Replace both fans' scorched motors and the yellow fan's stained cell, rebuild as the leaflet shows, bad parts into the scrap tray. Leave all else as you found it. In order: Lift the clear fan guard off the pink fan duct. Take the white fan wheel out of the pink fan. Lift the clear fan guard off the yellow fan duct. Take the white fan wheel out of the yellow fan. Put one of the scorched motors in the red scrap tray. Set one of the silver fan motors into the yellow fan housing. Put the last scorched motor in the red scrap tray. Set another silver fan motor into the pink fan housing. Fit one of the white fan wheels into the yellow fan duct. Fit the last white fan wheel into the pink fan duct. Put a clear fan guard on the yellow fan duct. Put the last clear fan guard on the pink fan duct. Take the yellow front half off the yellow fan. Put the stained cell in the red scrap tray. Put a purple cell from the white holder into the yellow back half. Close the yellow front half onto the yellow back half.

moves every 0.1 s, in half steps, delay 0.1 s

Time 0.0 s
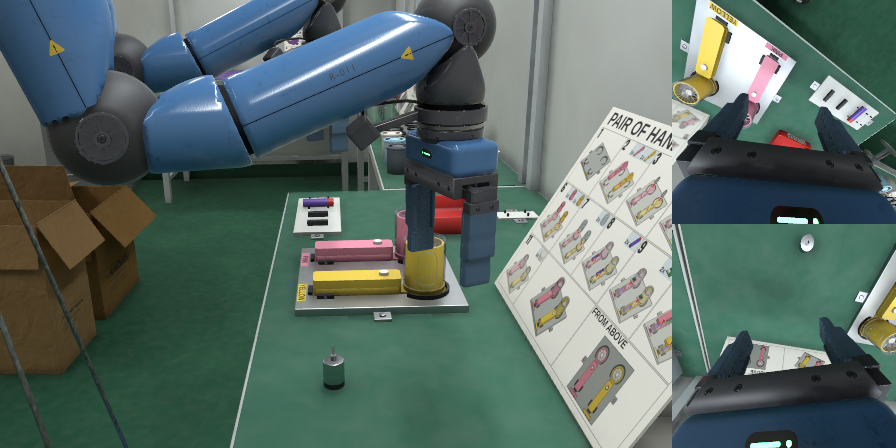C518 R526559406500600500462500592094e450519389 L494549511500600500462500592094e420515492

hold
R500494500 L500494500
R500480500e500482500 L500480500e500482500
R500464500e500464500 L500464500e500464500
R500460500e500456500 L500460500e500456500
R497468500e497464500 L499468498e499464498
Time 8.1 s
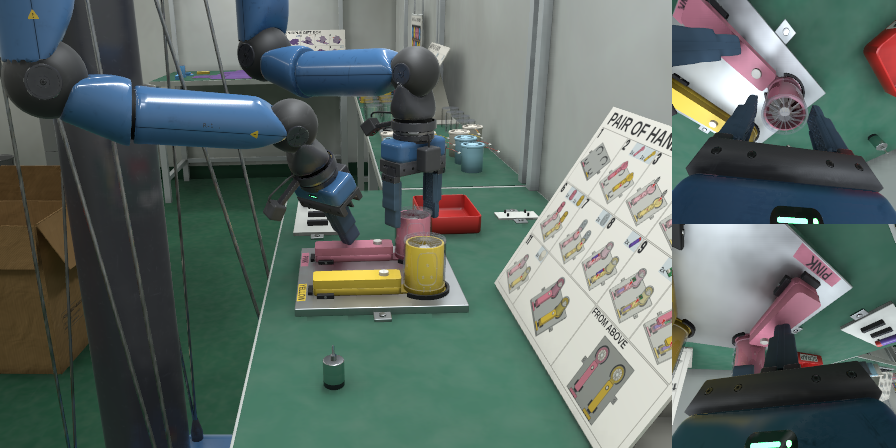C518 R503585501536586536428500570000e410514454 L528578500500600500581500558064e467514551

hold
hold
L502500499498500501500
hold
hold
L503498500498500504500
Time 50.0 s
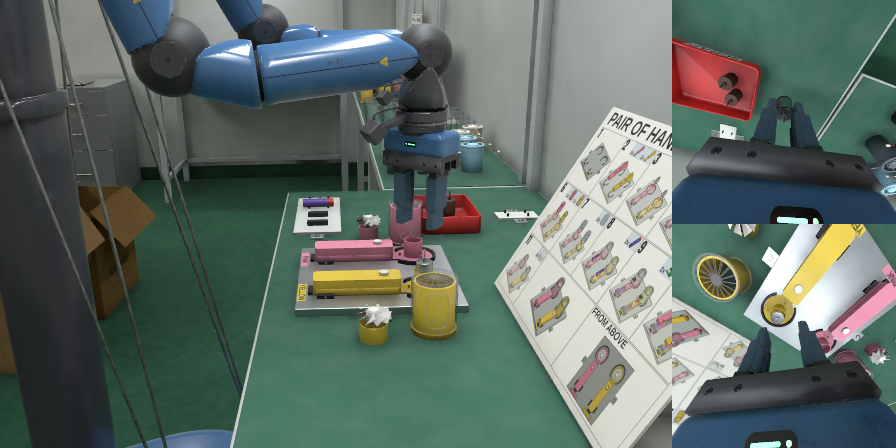C518 R526569468500600500424500565047e448509457 L542574581500600500485500599022e464505568

R453506422500494500500 L479484393
R453508422500494500500 L479486393
R454514424500494500500 L480488395500498500500
R458522429500494500500 L481490396
R464536440497494500500 L481492396
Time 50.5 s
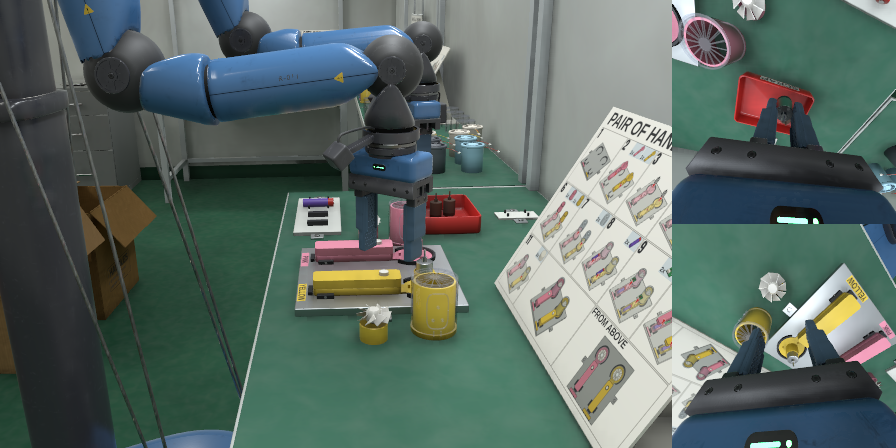C518 R514572446500600501420499560058e435513452 L537570552500600501484499599022e457508559

R471548452497496500500 L481492396498498501500
R481546469500496500500 L481496393
R492534486500494500500 L481498393
R498518497 L480502395
R500506500 L481508396
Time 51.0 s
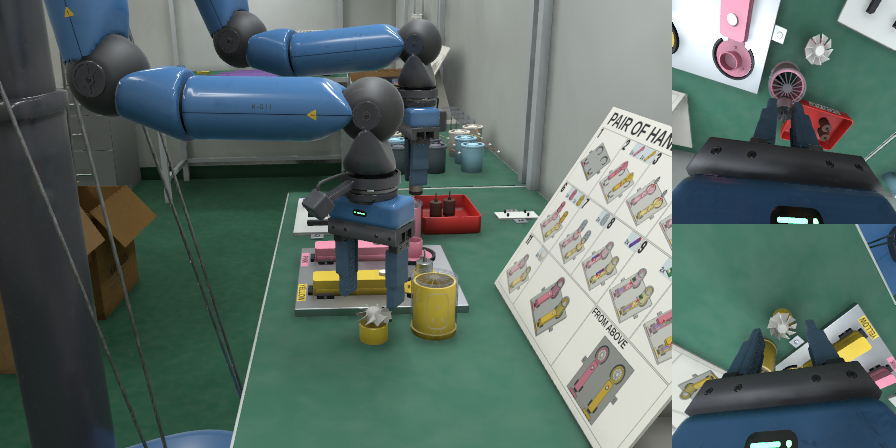C518 R508583437500600500417500556058e430514451 L531569522500600501483499599022e456508550

R501500502 L482524401497498500500
L485536411
L488542439
L494540469
L497526490500498500500
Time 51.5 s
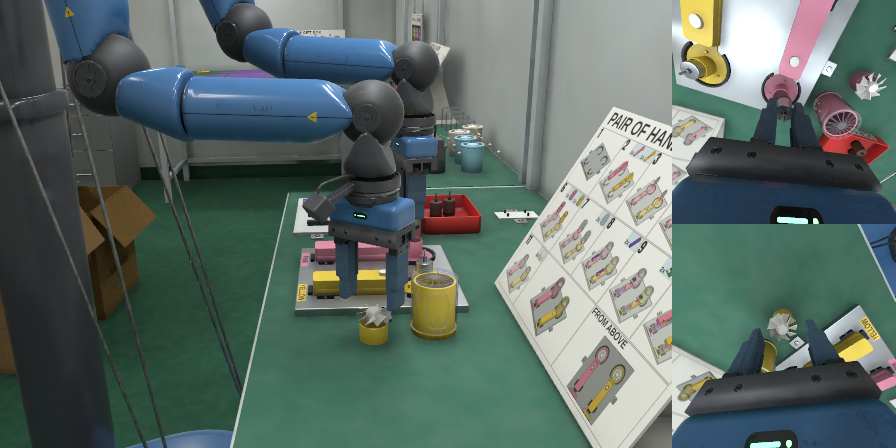C518 R509583437500600500417500556058e430514451 L527578500500600500482500598022e459505540

L500508497
hold
hold
hold
hold
hold
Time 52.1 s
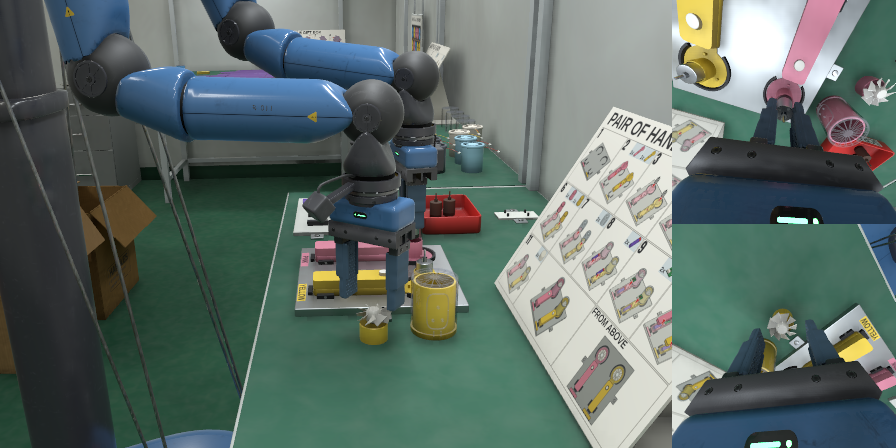C518 R509583437500600500417500556058e430514451 L527580499500600500481500598022e460504539

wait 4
R501498502 L501500502
hold
hold
R500500500 L498498501
hold
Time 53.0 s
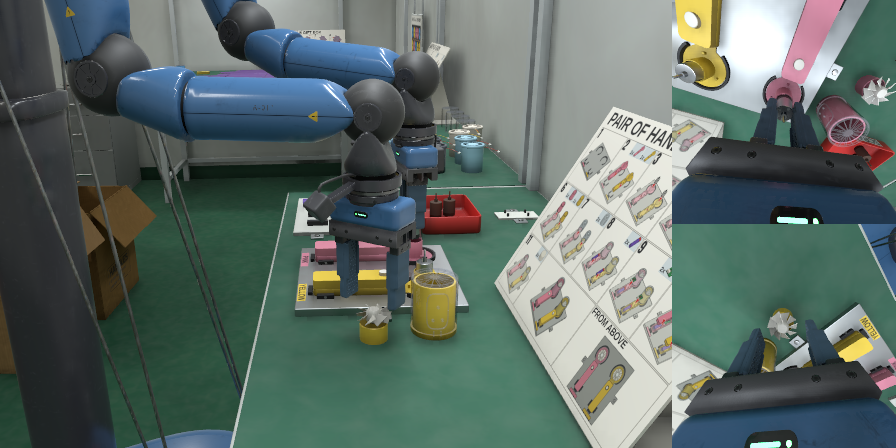C518 R509583437500600500417500556058e431514451 L528580500500600500481500598022e460504539

L500500500
L503502500
L503504500
L501508502
L500510500
